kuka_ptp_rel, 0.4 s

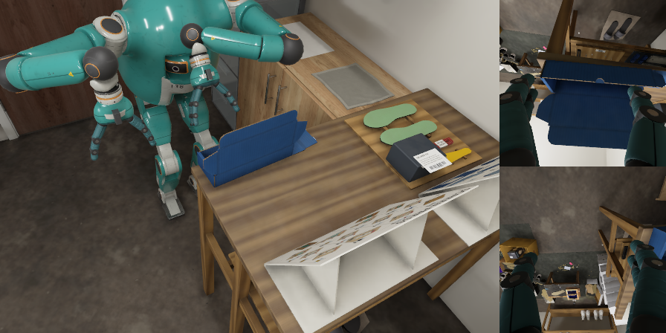R joints 95 87 -41 104 99 -107 -44, 493 -337 1009, 10 -1 -100, 4 100 -1, 126, tips 0 -75 146, 12 74 147, -12 74 147. L joints 115 30 -64 123 60 -114 20, 440 -41 967, 63 -1 -78, -3 100 -3, 126, tips 0 75 145, 12 -74 146, -12 -74 147. Torso joints 385. Base. Camera 1224 -446 1716, -55 38 -74, 51 86 7

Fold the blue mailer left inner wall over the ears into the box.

R: PTP_REL {A1 0.22, A2 -0.54, A3 -0.12, A4 0.16, A5 -0.17, A6 -0.10, A7 0.61}
L: PTP_REL {A1 0.21, A2 1.24, A3 0.13, A4 1.19, A5 1.29, A6 0.52, A7 0.95}
